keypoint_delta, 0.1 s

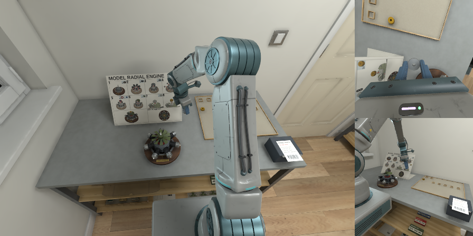R 45 606 607, 20 97 9, 39 1 -92, 32. Base. Head -5 48. Camera 767, 0 74 67, 100 0 0

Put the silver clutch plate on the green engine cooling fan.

R457490457510501487495501498 B500500500 E500500
